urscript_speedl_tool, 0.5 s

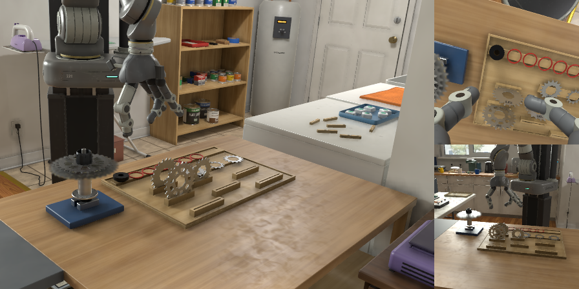R -166 352 1155, 3 100 0, 52 -1 85, 65, tips 0 -54 176, 30 124 157, 0 35 163, -30 120 161. Base. Camera 529, 2 32 95, 100 -7 0

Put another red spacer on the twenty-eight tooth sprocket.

speedl(in_tool([-0.012, 0.227, 0.061, 0.00, 0.03, -0.81]), a=5)
rq_move(181)
set_thumb([0.000, 0.028, -0.023])
set_index([0.000, -0.004, 0.002])
set_middle([0.000, -0.014, -0.014])
set_ring([0.000, -0.002, 0.003])
set_base([0.000, 0.000, 0.000])
